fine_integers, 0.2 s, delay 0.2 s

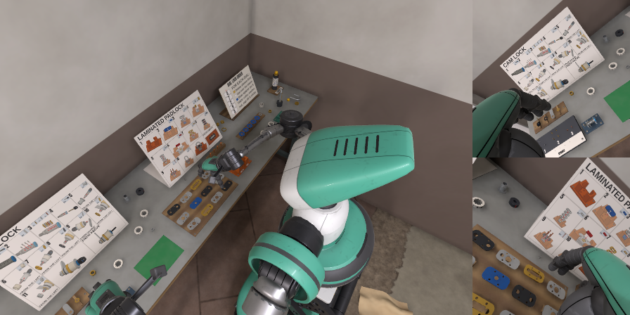R 474 -15 188, 1 0 -100, 100 -1 1, 95, tips 15 -9 124, 24 99 125, 6 103 125, -10 40 66, -22 39 60. L 328 498 381, 0 0 -100, -100 0 0, 96, tips 15 12 123, 21 -106 124, 4 -106 125, -13 -107 122, -28 -104 102. Base. Camera 11 466 1127, 36 -52 -77, -82 -57 0
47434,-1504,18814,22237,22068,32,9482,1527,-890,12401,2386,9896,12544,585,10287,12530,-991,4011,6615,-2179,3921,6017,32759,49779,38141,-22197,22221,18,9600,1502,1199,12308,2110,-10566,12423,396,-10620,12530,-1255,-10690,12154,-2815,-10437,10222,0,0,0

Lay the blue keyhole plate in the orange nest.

49926,500,13301,22082,22078,129,5822,1531,1120,12435,2363,7947,12558,582,8251,12528,-1032,4010,6565,-2158,3948,5930,32774,49803,38118,-22200,22223,19,9600,1502,1199,12308,2110,-10566,12423,396,-10620,12530,-1255,-10690,12154,-2815,-10437,10222,0,8,1
